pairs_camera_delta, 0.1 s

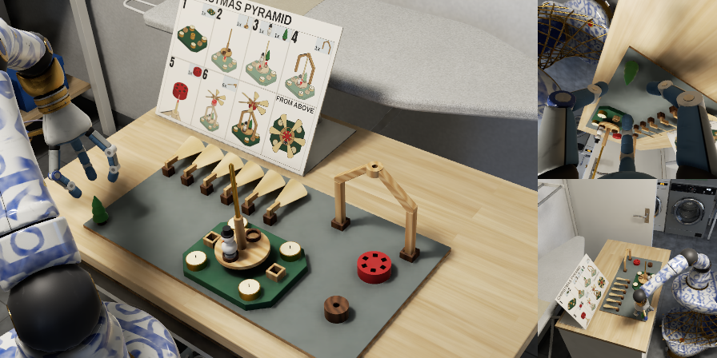R -323 1 1424, 34 86 38, 63 -51 59, 62, tips 0 -39 147, 34 19 147, -34 19 146. Base. Camera 959, -8 -78 -61

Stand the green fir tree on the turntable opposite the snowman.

position x=+1 y=+22 z=+12 rotation rx=+0.4 ry=+0.1 rz=-0.2 grip=-21 thumb thumb_x=+0 thumb_y=+12 thumb_z=+0 index index_x=-10 index_y=-6 index_z=+0 middle middle_x=+10 middle_y=-5 middle_z=+0 | base forward=+0 left=+0 turn_left=+0.0
